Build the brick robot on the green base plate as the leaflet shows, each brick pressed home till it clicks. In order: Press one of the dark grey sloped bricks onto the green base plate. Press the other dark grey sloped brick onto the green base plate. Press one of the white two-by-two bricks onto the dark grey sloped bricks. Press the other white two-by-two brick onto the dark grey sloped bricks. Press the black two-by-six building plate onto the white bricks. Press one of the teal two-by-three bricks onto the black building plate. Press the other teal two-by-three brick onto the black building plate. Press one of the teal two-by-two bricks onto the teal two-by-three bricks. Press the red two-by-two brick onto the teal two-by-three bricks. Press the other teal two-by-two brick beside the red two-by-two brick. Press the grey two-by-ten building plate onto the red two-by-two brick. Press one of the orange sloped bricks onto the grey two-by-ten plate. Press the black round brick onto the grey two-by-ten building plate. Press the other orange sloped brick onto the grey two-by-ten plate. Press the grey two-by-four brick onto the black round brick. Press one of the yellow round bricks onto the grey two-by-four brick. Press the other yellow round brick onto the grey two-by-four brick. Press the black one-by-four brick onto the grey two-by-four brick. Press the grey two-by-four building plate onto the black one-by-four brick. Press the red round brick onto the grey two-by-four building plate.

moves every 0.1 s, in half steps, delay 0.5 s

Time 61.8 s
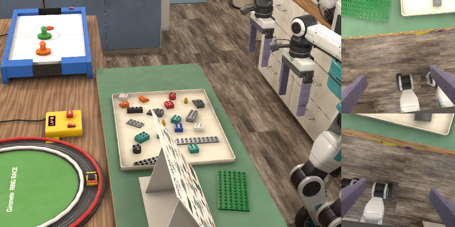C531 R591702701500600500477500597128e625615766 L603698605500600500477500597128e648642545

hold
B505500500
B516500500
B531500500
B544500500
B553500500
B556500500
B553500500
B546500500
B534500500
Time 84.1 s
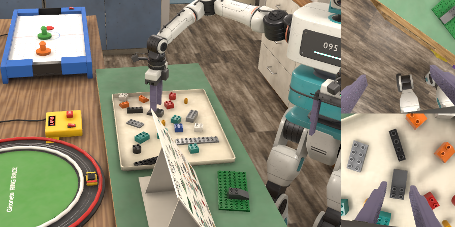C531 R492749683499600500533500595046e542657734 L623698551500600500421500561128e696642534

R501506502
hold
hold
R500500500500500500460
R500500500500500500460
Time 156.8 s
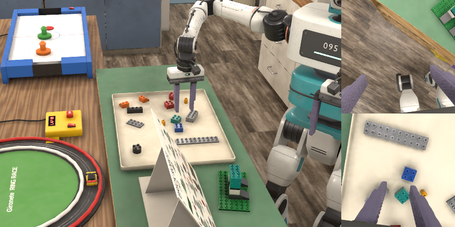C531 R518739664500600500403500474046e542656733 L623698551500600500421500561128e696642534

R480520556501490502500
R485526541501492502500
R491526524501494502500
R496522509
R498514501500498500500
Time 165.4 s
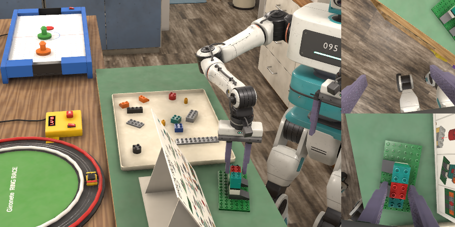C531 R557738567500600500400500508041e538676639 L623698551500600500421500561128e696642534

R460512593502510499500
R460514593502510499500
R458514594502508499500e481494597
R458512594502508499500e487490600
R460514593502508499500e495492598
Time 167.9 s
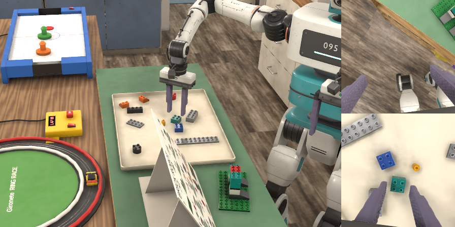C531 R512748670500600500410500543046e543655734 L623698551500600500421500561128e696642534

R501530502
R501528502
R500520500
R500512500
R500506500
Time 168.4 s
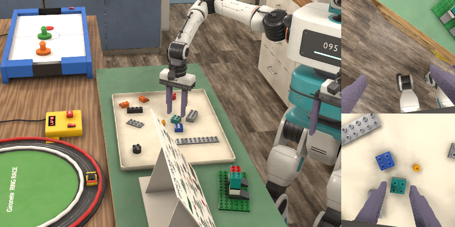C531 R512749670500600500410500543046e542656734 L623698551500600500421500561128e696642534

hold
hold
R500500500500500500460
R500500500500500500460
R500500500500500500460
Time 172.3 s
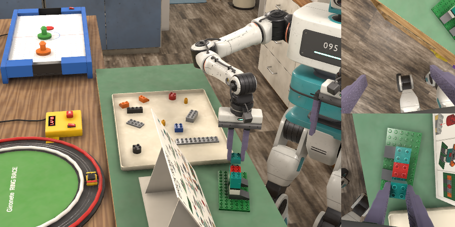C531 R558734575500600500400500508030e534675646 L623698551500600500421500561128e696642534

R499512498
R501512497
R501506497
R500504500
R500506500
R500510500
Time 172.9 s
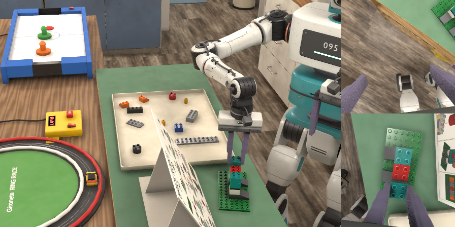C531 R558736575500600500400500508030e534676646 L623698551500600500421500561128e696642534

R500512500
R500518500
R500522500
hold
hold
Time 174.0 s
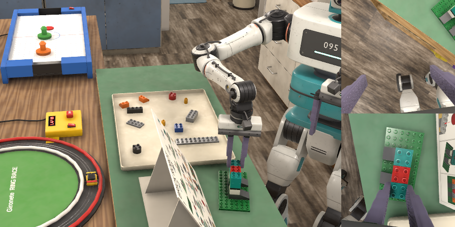C531 R558739575500600500400500508030e534678646 L623698551500600500421500561128e696642534

hold
R500496500
R499474503500504500500
R496454509500508500500
R485462530500520500500
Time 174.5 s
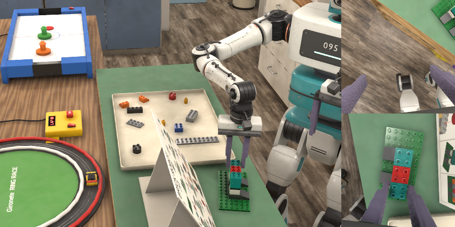C531 R558739575500600500400500508041e535678646 L623698551500600500421500561128e696642534

R477482551500532500505
R472496563500536500500
R473506565500538500500
R473512565502538499500e479500566
R470514564502536499500
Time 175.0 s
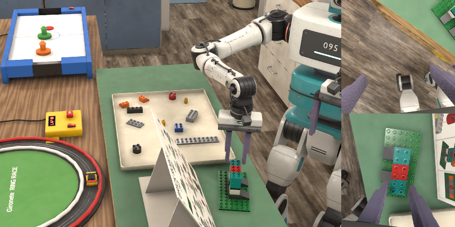C531 R557734575500600500401500511041e534675646 L623698551500600500421500561128e696642534

R470514564502536499500
R472514563502538499500
R474516562502538499500
R472516563500536500500
R470514564500536500500
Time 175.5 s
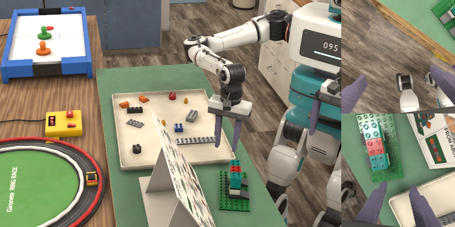C531 R551732590500600499408500540046e527676663 L623698551500600500421500561128e696642534

R472514563502536499500
R473516565502536499500
R472516563500536500500
R472518563500538500500
R475522559500538500500
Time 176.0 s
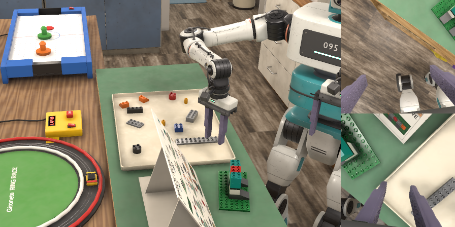C531 R543737609500600500430500572046e525676682 L623698551500600500421500561128e696642534

R477526551502536499500
R482530541502534499500
R489530525500526500500
R496526509501514502500
R498514501
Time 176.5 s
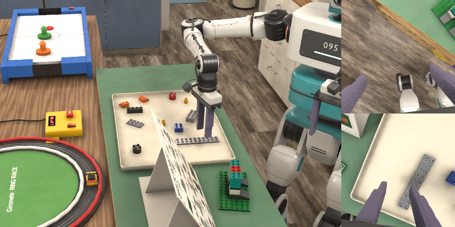C531 R535741627500600499460501592046e527673702 L623698551500600500421500561128e696642534

R500504500500500500500
R500500500
hold
R500504500
R500518500
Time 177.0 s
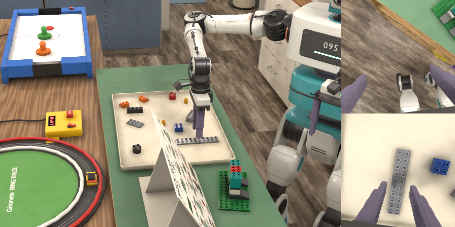C531 R531749636500600500486500599046e529672710 L623698551500600500421500561128e696642534

R500532500
R500534500
R501526502
R500514500
R502508499
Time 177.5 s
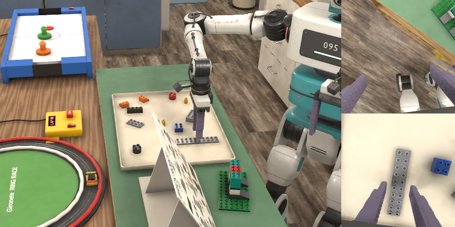C531 R531749636500600500486500599046e529672710 L623698551500600500421500561128e696642534

hold
R500500500
R500498500500500500460
R500500500500500500460
R500500500500500500460
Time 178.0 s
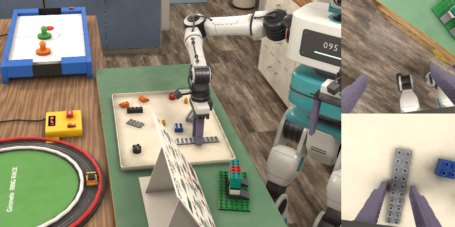C531 R531756636500600500486500599046e529674709 L623698551500600500421500561128e696642534

R500500500500500500460
R500500500500500500490
R500500500500500500490
R500500500500500500490
hold
hold
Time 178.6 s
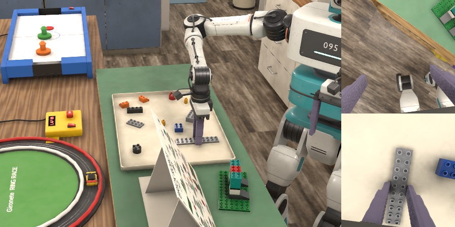C531 R531757636500600500486500599031e529674709 L623698551500600500421500561128e696642534

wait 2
R500474500
R501450497500498500500
R506442483500488500500
R514448464502476499500e487496466
R520458447502468499500
R523468437500466500500
R526474434500466500500
R526478434500466500500
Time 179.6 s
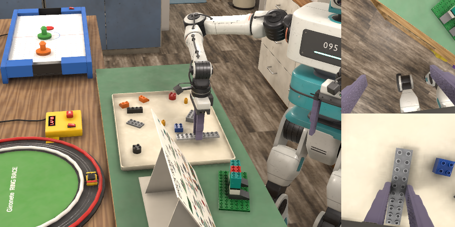C531 R531751635500600500485500599031e529673710 L623698551500600500421500561128e696642534

R525480432500464500500
R525482432498464501500
R528482433498466501500
R527482431498466501500
R525482432500466500500
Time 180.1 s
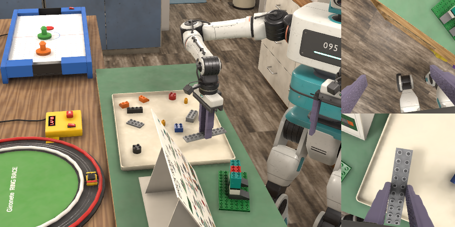C531 R537740619500600500455500589031e526675695 L623698551500600500421500561128e696642534

R525482432500466500500
R525482432498466501500
R527482431498466501500e516484433
R527480431498466501500
R528482433500466500500
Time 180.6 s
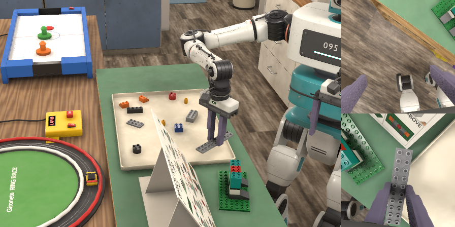C531 R544735600500600500428500569031e525677675 L623698551500600500421500561128e696642534

R526486434500466500500
R522492436498466501500
R520500444498464501500
R517508458497466499500
R509518476497478499500
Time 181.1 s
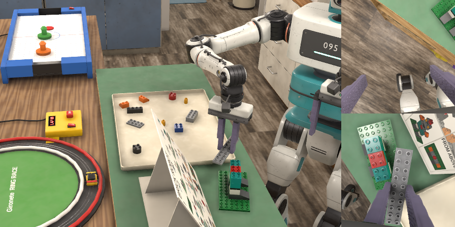C531 R552730582500600501409500542031e530674654 L623698551500600500421500561128e696642534

R502522492498488501500
R500514500
R500504500
hold
hold
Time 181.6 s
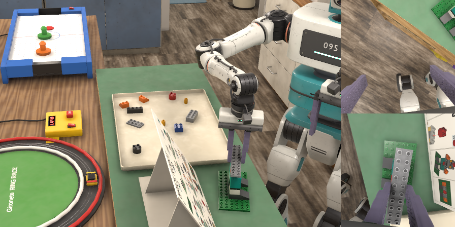C531 R557729568500600501401500513031e537672639 L623698551500600500421500561128e696642534

R500506500
R501512502
R501512502
R500506500
R500504500
R500508500
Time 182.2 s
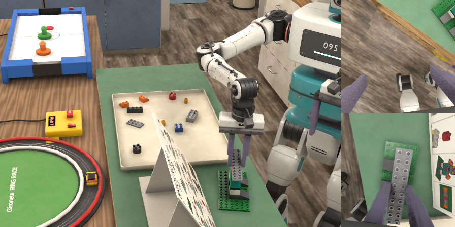C531 R557732567500600500400500508031e538673639 L623698551500600500421500561128e696642534

R500516500
R500526500
R500536500
R500546500
R500546500
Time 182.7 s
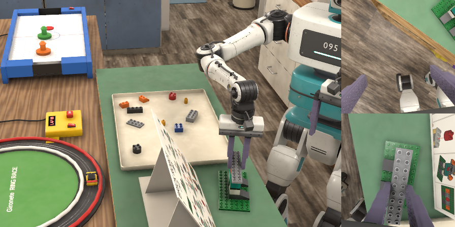C531 R557734567500600500400500508031e538675639 L623698551500600500421500561128e696642534

hold
hold
R500522500
R500504500501500497510
R500500500
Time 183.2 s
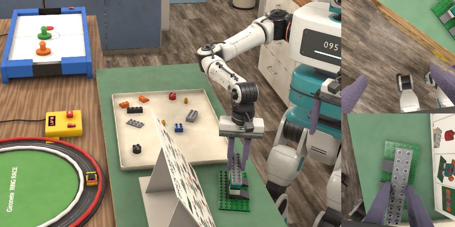C531 R557736567499600499400499508031e538675639 L624698551500600500421500561128e696642534

R500500500502500499500
hold
hold
hold
R501496502
R495476508500506500500
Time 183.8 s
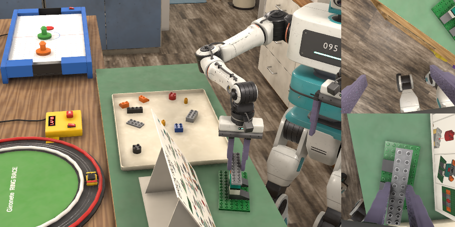C531 R557736567500600499400500508031e538676639 L623698551500600500421500561128e696642534

R487458517500514500500e485474514
R471466538500524500500
R454482560500532500505
R447496571502536499500
R445504572502538499500
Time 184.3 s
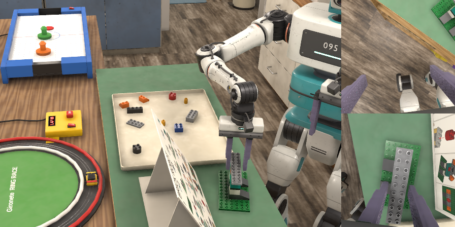C531 R557735567500600500400500509041e538675639 L623698551500600500421500561128e696642534

R447508571500538500500
R447508571500536500500
R447508571502536499500
R447510571502536499500
R447508571500536500500
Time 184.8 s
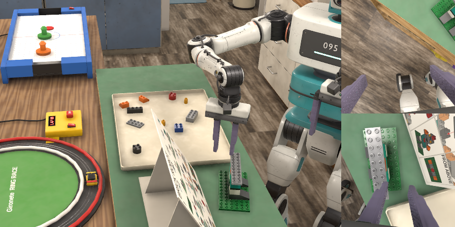C531 R547729581500600500406500535045e531673651 L623698551500600500421500561128e696642534

R447508571500536500500e493488574
R447508571502538499500
R447510571502538499500
R447510571500536500500
R446508569500536500500
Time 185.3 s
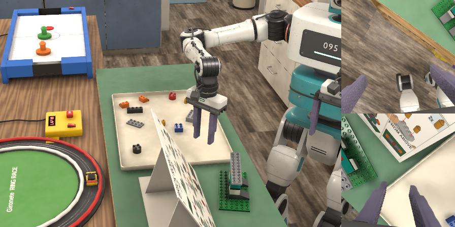C531 R532731601500600500424500565046e525674673 L623698551500600500421500561128e696642534

R447508571500536500500
R447508571500536500500
R447508571500536500500
R446508569500536500500
R445510572503538501500
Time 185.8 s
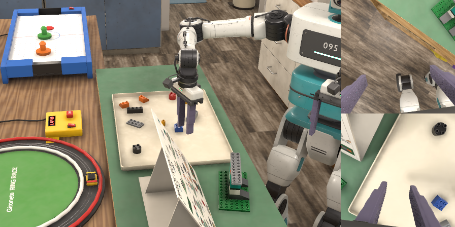C531 R517733620500600499452501588046e525672693 L623698551500600500421500561128e696642534

R447510571503538501500
R447508571500536500500
R447508571500536500500
R445508572500536500500
R446508569500536500500
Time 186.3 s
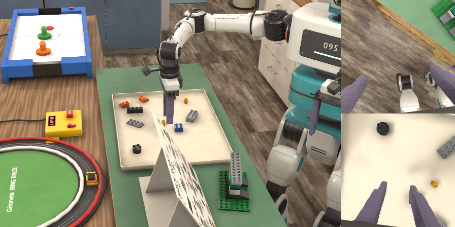C531 R504735638500600499481501598046e528668709 L623698551500600500421500561128e696642534

R447508571501538502500
R447510571501538502500
R447508571500536500500
R447508571500536500500
R446508569501536502500
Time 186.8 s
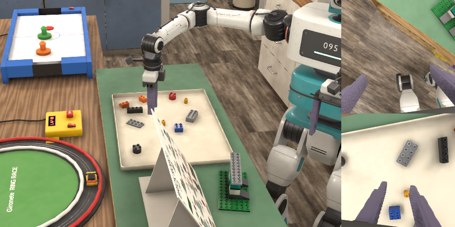C531 R488738659501600499520500598046e532665719 L623698551500600500421500561128e696642534

R446510569501536502500
R449514567501536502500
R453516562501536502500
R461520551501536502500
R471526538501536502500
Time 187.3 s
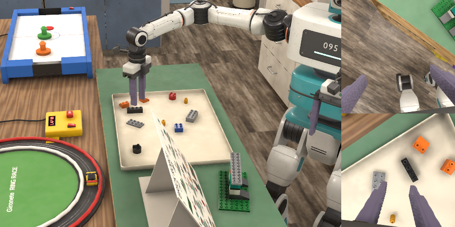C531 R473740679501600499553500585046e534663722 L623698551500600500421500561128e696642534

R483528522501528502500
R493524509501518502500
R498514501500508500500
hold
hold
